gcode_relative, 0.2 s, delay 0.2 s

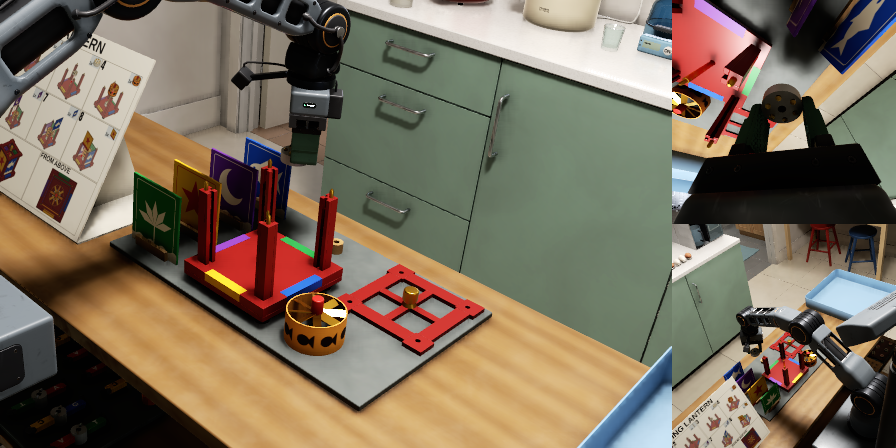R 648 -20 173, -1 1 -100, 73 68 0, 43. Base. Camera -194 -771 661, 69 55 -47, 66 -74 10

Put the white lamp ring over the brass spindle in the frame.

G91 G1 X-27.1 Y-15.4 Z2.8 A0.1 B-0.1 C-8.4 S32.8
